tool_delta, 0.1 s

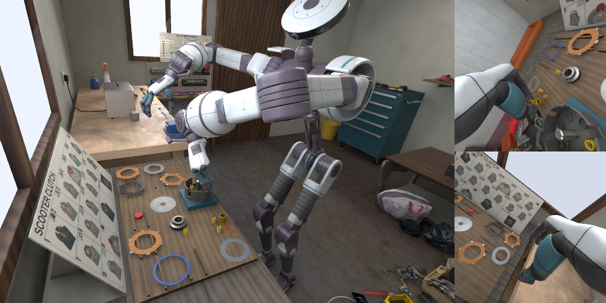R -290 361 1119, 0 100 -1, -85 0 -53, 86, tips 22 5 153, 30 111 155, 6 112 154. L -31 512 756, 40 92 -2, -18 10 98, 1, tips 22 -43 153, 24 -72 154, 9 -56 79. Base. Camera 647, 3 44 90, 100 -8 0

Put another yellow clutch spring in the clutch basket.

R500500500500500500501t500500500i500500500m500500500 L495540487492498482499t500495498i501505499m500500500 B500500500
